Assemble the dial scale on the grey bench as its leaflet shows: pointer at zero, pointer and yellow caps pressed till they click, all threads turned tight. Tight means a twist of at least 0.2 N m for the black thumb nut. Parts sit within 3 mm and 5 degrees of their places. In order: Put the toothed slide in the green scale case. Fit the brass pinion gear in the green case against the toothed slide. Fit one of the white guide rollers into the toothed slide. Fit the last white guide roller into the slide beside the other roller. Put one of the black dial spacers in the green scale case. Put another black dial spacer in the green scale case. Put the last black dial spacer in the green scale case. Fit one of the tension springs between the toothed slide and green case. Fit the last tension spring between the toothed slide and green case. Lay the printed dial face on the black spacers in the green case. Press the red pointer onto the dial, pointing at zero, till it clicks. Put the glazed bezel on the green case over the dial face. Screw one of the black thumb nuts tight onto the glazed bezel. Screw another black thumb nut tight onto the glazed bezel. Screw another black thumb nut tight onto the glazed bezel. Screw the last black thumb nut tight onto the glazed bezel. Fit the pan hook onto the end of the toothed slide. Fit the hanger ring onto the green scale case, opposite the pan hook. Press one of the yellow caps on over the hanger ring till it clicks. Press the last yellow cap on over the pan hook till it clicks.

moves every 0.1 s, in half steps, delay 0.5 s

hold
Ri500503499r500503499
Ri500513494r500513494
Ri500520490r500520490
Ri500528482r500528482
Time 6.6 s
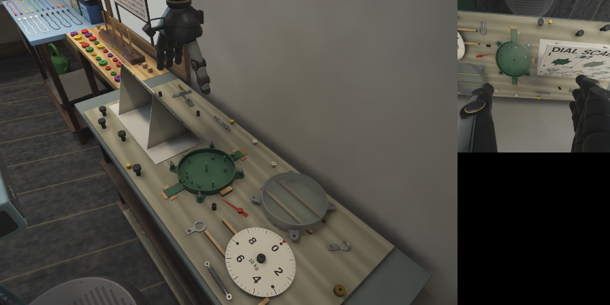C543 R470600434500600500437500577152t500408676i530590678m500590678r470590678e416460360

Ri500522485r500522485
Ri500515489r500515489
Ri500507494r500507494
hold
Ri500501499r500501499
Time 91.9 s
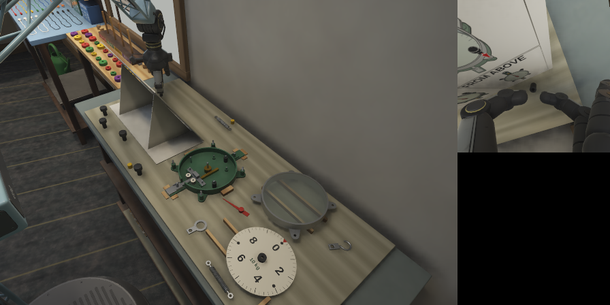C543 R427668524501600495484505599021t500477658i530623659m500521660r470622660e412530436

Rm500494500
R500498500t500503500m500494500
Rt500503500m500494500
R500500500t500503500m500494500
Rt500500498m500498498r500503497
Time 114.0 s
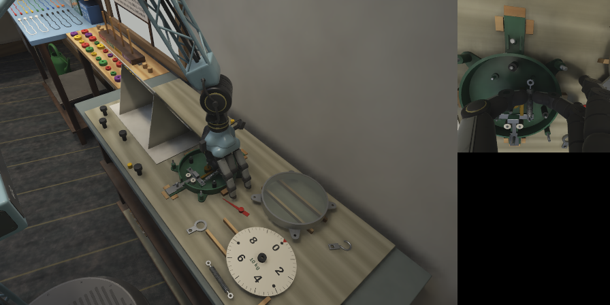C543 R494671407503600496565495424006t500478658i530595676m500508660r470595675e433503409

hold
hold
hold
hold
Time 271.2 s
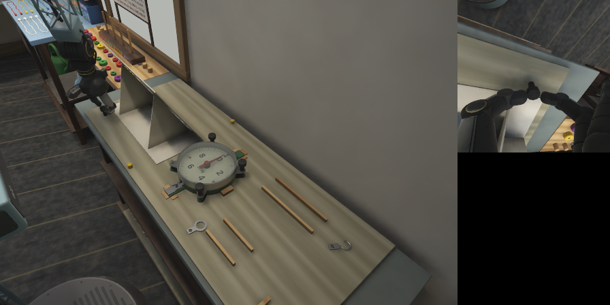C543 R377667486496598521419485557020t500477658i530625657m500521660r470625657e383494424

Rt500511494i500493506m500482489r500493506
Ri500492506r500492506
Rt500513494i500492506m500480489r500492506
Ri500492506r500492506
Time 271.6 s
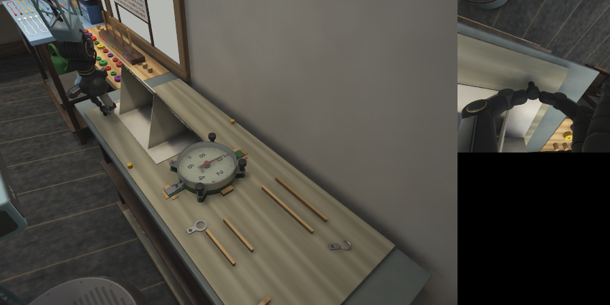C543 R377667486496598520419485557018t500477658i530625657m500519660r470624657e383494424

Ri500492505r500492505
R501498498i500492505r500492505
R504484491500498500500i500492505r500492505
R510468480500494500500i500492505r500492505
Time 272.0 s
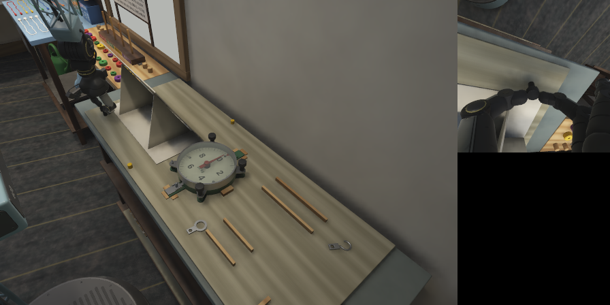C543 R377667486496598520419485557018t500477658i530616664m500518660r470616664e383494424

R525450456500488500500i500493504r500492504
R536444428499484502500
R546440415499480502500
R548440410500478500500i500498501r500496502e560440417
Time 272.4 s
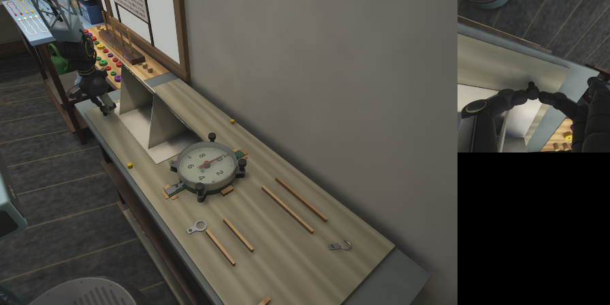C543 R377666486496598520419485557018t500477658i530606671m500518660r470606671e384493423

R545442413500480500500e552444416
R541446417497480501500e548448416
R540448424497482501500e543454418
R538454429497484501500
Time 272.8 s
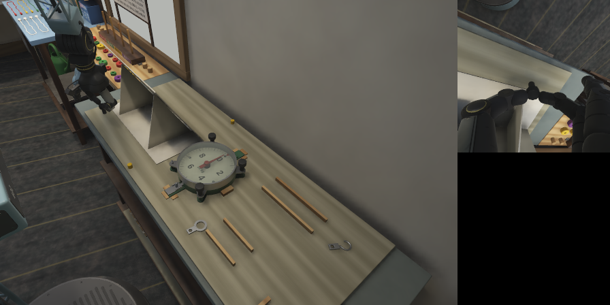C543 R384655473494598520413485547018t500477659i530599675m500518660r470598675e394482411

R534456434499484502500
R532458438500484500500
R532460439498486499500
R530464443497488501500
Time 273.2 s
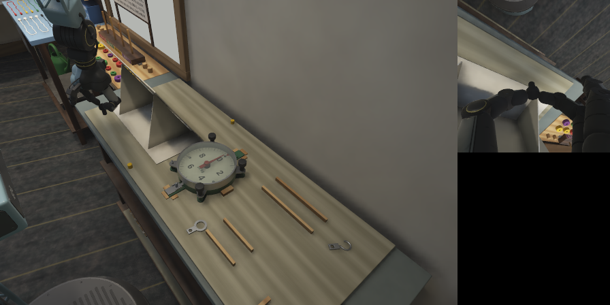C543 R393644456491598519407485534017t500477659i530598675m500518660r470595677e403471393

R529464447499488502500
R530464448499488502500
R527466446498486499500
R527468451498486499500
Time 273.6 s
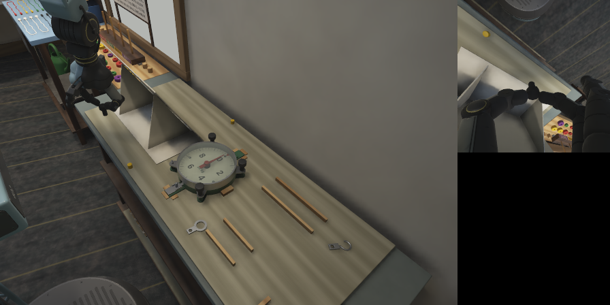C543 R399635442489598518404485524017t500477659i530598675m500518660r470594677e409464377

R526468452499488502500
R532466455499488502500e493482439
R539464462500484500500
R544462473500482500500
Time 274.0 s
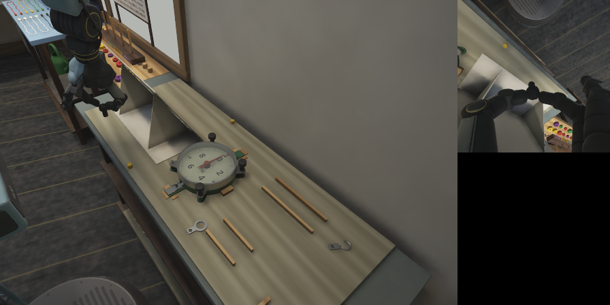C543 R405627431488598517402485515017t500477659i530598675m500518660r470594677e412459361

R549464475498480499500
R561458478498476499500
R582448484499468502500
R602448490499462502500
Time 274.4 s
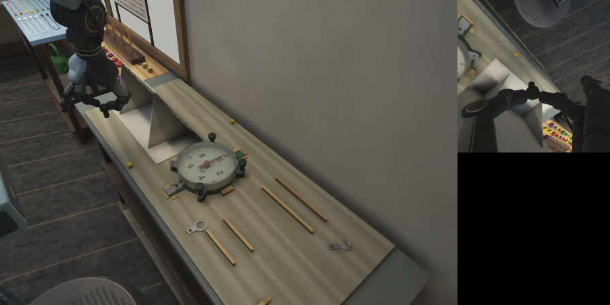C543 R412620422486598515401485504017t500477659i530598675m500518660r470594677e411456348

R612468490497460501500
R601508492498462499500
R571566497498474499500
R546612499500484500500
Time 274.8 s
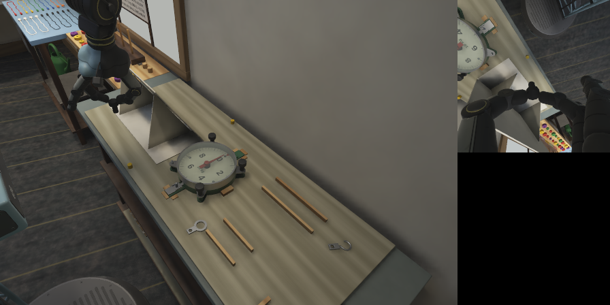C543 R424610417483598512402485486017t500477659i530598675m500518660r470594677e411454338

R532630500501488498500
R529628499501488498500
R525622497499490497500
R522610498499492497500
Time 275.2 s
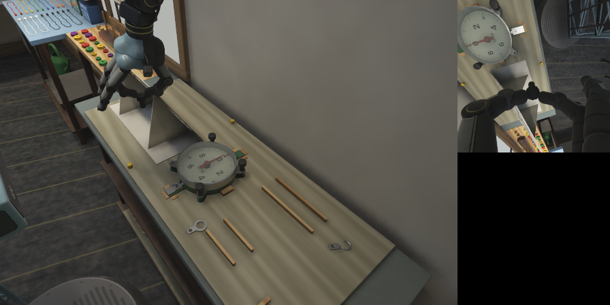C543 R444612415480598507409484462017t500477659i530598675m500518660r470594677e427461336

R515586500500494496500e541550547
R509560499502496496500e524534536
R504540500501498498500
R504530500
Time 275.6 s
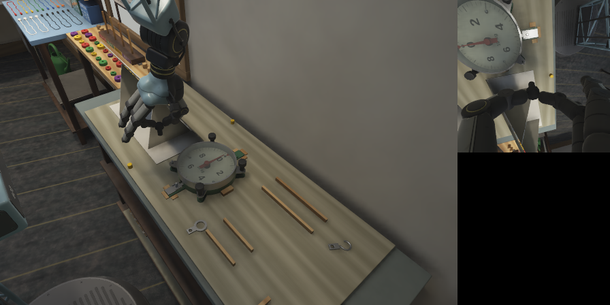C543 R450635415478597506413483454017t500477659i530598675m500518660r470594677e445473342

R503526499
R502520501
R500512500501498498500
R500504500
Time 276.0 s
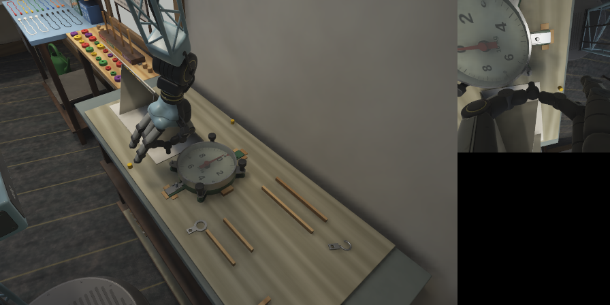C543 R454652415479598505414484451017t500477659i530598675m500518660r470594677e457486351

hold
hold
hold
R500500500
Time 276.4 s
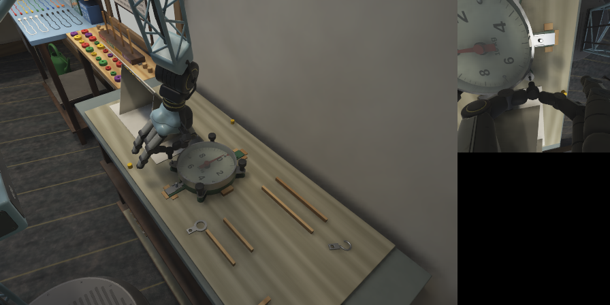C543 R454656415479598505414484451017t500477659i530598675m500518660r470594677e459488353

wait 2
R505502493
R510504487501502498500
hold
R502502496
R499504502
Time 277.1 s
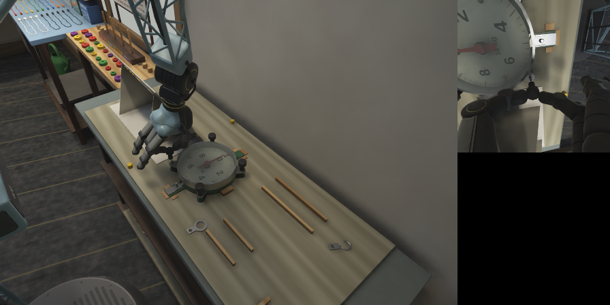C543 R454656415480598505415485450017t500477659i530598675m500518660r470594677e459489353

R499504502
R499502502
R497502501
R497502501
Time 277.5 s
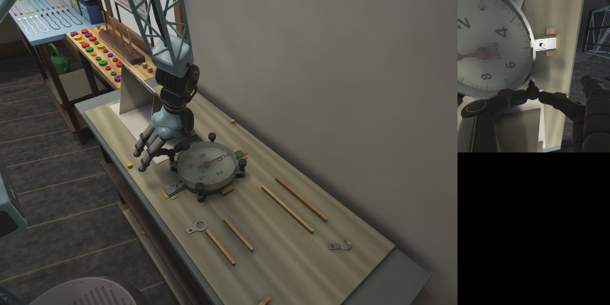C543 R455657413481598505414486451017t500477659i530598675m500518660r470594677e459488352

R499504502
R500508500
R500514500
R500510500
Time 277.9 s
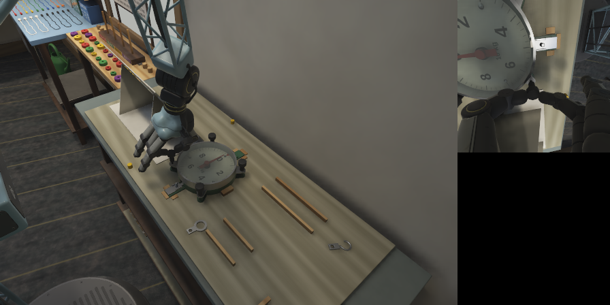C543 R455657414481598505414486451017t500477659i530598675m500518660r470594677e459489353

hold
hold
hold
hold
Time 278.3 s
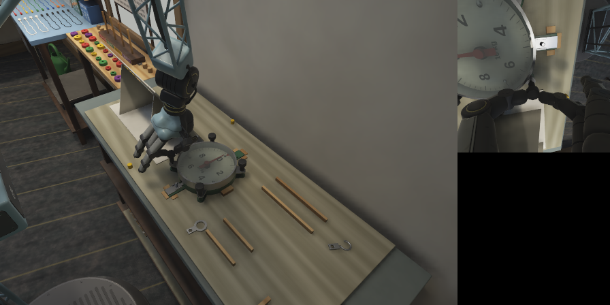C543 R455659414481598505414486451017t500477659i530598675m500518660r470594677e460490354

R500502500499542502500t500515491i500499500m500476486
R498502499499576502500t500512493m500480489
R498500499499562502500t500504498i500501500m500493497
Rt500499500i500501500m500501500
hold
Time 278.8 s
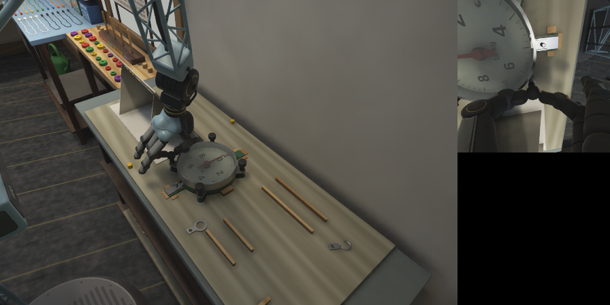C543 R455659414481598505414486451018t500478658i530598675m500519661r470594677e460490354

R500500500501500498500t500498500
R499502502500502489500m500502500
R497504501502502479500t500496500m500504500
R497504503502502479500t500496500m500505500
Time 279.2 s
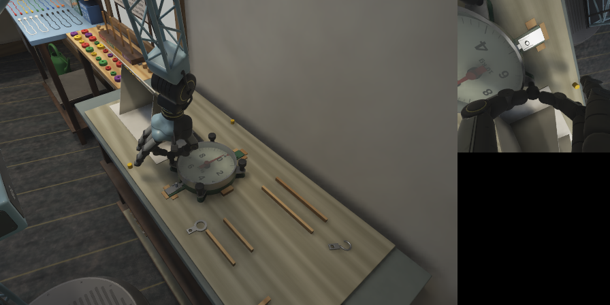C543 R455659414483598512402485486018t500477658i530598675m500519661r470594677e457488355

R497506501m500505500
R510506498i500502499m500503500r500502499e499502508
R522504490t500499500i500513492m500501500r500516491e515506485
R522500494t500501500i500519487m500499500r500517491e514504482
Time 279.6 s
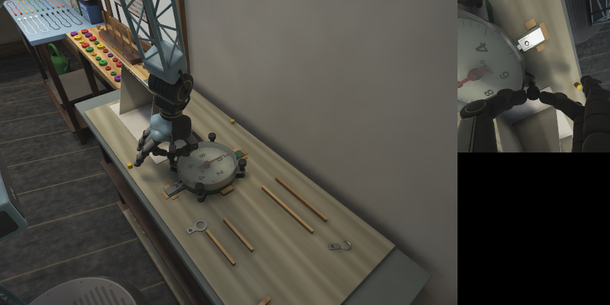C543 R455660414490599513401492486022t500476658i530598675m500521660r470594677e452485361

R511498505t500501500i500517489r500517490
R502500516i500510493m500494498r500511493
R503500523m500492497
R512500524
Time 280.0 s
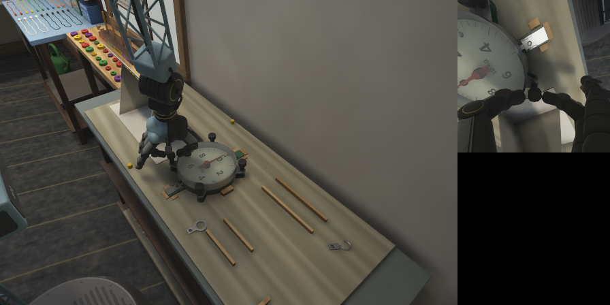C543 R457661413494599513401496487031t500473658i530601674m500527661r470598675e450484365

R519500523m500491497r500501499
R501500518m500489497
R460500514m500488496
R442500504m500489496
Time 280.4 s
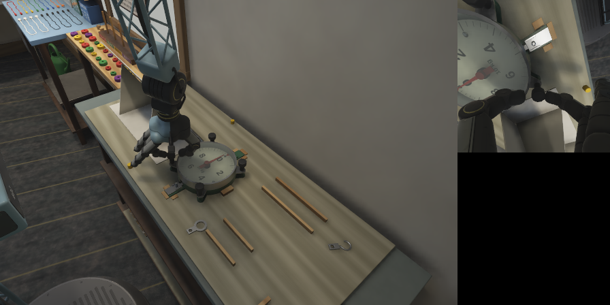C543 R457661415494599513401496487033t500473658i530618663m500530662r470615665e450484364

R467500491i500502498m500498499r500502498
R503500477i500504496m500504501r500505496
R517500470i500505496m500505502r500506495
R510500465m500504502
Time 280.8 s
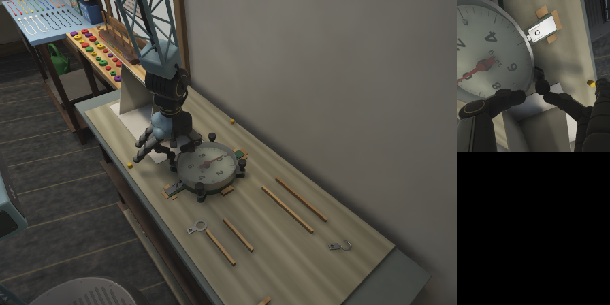C543 R457661419495599513401496487028t500474658i530618663m500525660r470617664e450485367

R497502464
R487502464500502500500
R476502469t500504498m500501500
R491502479t500505498
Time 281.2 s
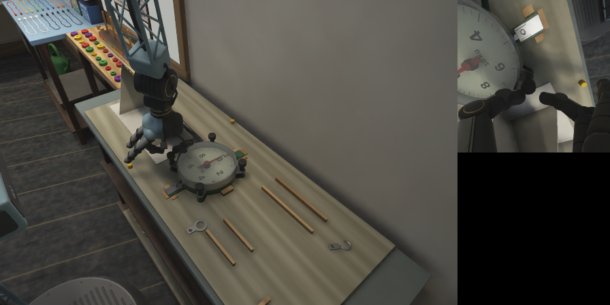C543 R453661417495599513401497487025t500473658i530620661m500521659r470620661e446483370

R534502492t500508497
R557500508t500508498
R539500521t500502500i500500499
R506500528t500499501i500501499r500501499
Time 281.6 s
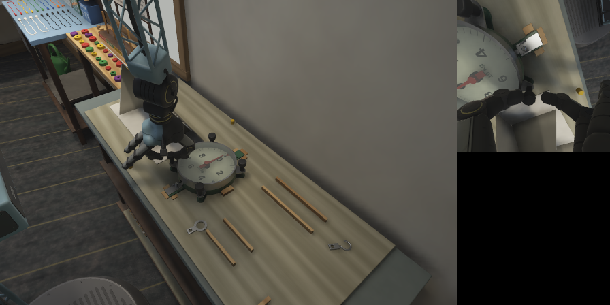C543 R453661410495599514401497488031t500469659i530623658m500523660r470623658e448482366

R490500535
R494500534m500496500
R504502528m500494499
R512500524m500493499
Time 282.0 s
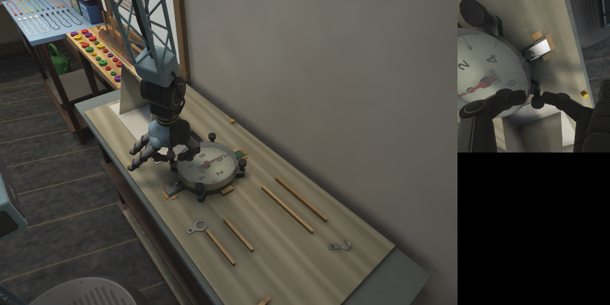C543 R459661410495599513401496487026t500476657i530623659m500525660r470623658e451484361

R516502524m500491498
R500502520m500489497
R460502514m500488497
R442502504m500489497
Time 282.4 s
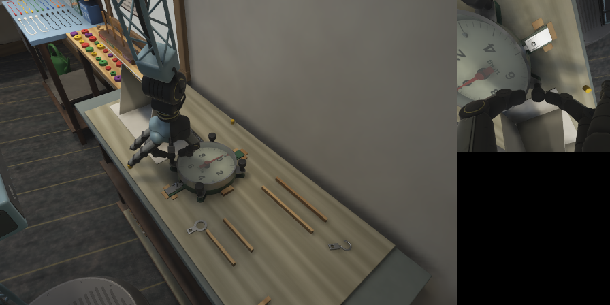C543 R457661415495599513401496487032t500474658i530624657m500530662r470624657e450485365

R465500490m500498499
R503498477m500503501
R517500470m500505501
R510502465t500501499
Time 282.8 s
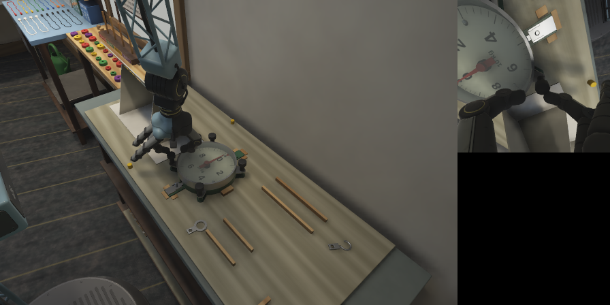C543 R456661419495599513401496488026t500474658i530624657m500523660r470624657e449485368

R497502464
R487500464t500503498
R476500469t500504498
R491502479t500506497
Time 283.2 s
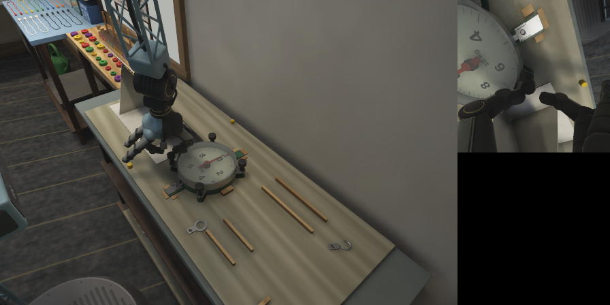C543 R453661416495599513401497487026t500472659i530624657m500522660r470624657e447483369

R533502494t500508497
R557500508t500507497
R539500521t500502500
R506500528t500499501
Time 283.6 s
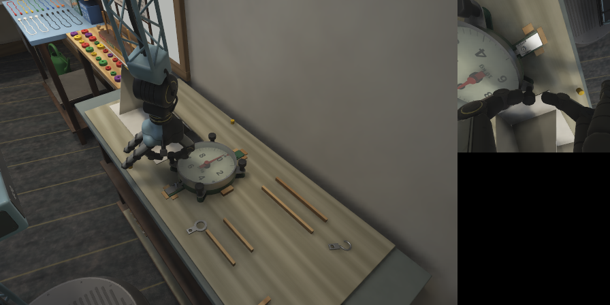C543 R452661409495599514401497488032t500468660i530624657m500524660r470624657e447482365

R491498533
R495500537e489500528
R504502528m500495499e493502523
R511500526m500493499e498506514
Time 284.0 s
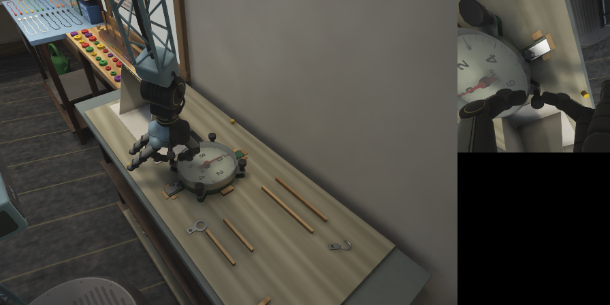C543 R459661410495599513401496487025t500476657i530624657m500524660r470624657e452484361

R517500522m500491498e504508506
R499502517m500489497e496502514
R460502514m500488497e475492533
R441502506m500489497e467488538
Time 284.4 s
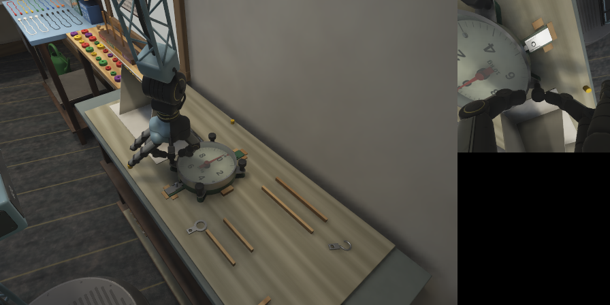C543 R457661415495599513401496487032t500474658i530624657m500530661r470624657e451485365

R465500490m500498499e481490514
R503498477m500503501e503496488
R517500468m500505501e513500475
R511502463e513500475
